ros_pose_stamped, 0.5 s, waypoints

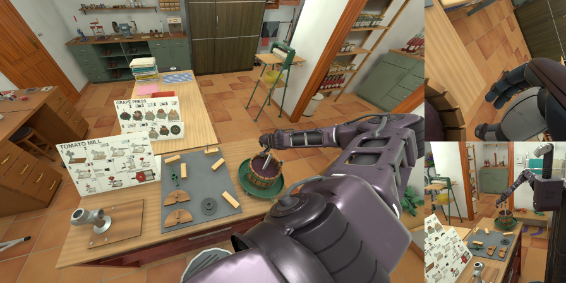R 359 -536 1049, -9 -33 -94, 97 -25 0, 26, tips 12 20 105, 20 58 105, 6 59 105, -9 33 55, -18 33 50. Base. Camera 116 -48 1613, 56 -37 -74, -55 -83 0
pose: {position: {x: 0.3587, y: -0.5363, z: 1.0493}, orientation: {x: 0.778, y: 0.603, z: -0.140, w: 0.106}}
gripper: {position: 0.0262}
thumb: {thumb_x: 0.0124, thumb_y: 0.0198, thumb_z: 0.1050}
index: {index_x: 0.0198, index_y: 0.0585, index_z: 0.1055}
middle: {middle_x: 0.0056, middle_y: 0.0588, middle_z: 0.1055}
ring: {ring_x: -0.0086, ring_y: 0.0334, ring_z: 0.0553}
little: {little_x: -0.0182, little_y: 0.0329, little_z: 0.0498}
base: {forward: 0.0000, left: 0.0000, turn_left: 0.000}

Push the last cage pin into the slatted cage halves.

pose: {position: {x: 0.5223, y: -0.4130, z: 1.0259}, orientation: {x: 0.727, y: 0.663, z: -0.129, w: 0.120}}
gripper: {position: 0.0263}
thumb: {thumb_x: 0.0123, thumb_y: 0.0198, thumb_z: 0.1050}
index: {index_x: 0.0198, index_y: 0.0586, index_z: 0.1054}
middle: {middle_x: 0.0055, middle_y: 0.0589, middle_z: 0.1054}
little: {little_x: -0.0180, little_y: 0.0330, little_z: 0.0498}
base: {forward: 0.0000, left: 0.0002, turn_left: 0.000}
